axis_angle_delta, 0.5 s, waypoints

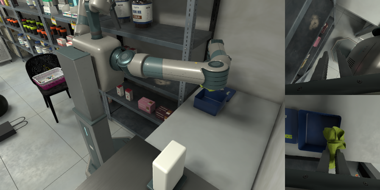R 466 -523 200, -1 0 -100, -100 -1 1, 13. L 237 25 530, 17 -20 -97, -76 -65 0, 25. Base. Camera -481 -884 819, 57 58 -59, 69 -73 -5

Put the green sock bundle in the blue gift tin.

right position: 6.4 -1.0 -5.9; rotation: -0.28 -0.90 0.32 0.9; gripper: 0.8
left position: 0.0 0.0 0.0; rotation: 0.96 0.15 -0.25 0.1
base: 0.0 0.0 0.0
